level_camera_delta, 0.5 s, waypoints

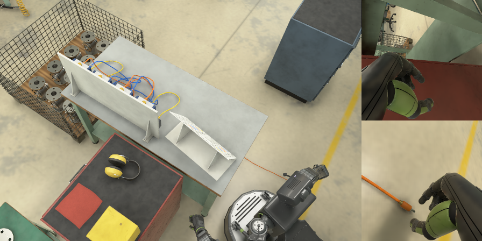R 1036 2480 783, 10 97 -21, 52 13 85, 17, tips 15 24 124, 15 70 125, 7 43 74, -10 40 66, -22 39 60. L 129 1899 340, -48 87 12, -24 0 -97, 18, tips 15 -24 125, 15 -71 126, 6 -44 75, -10 -40 66, -22 -39 59. Base. Camera 2550, 3 88 48, 100 -3 0

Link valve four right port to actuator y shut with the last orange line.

R502524513505496487501t500499500i500500500m500500500r500500500l500500500 L500500500500500500501t500500500i500500500m500500500r500500500l500500500 B500500500
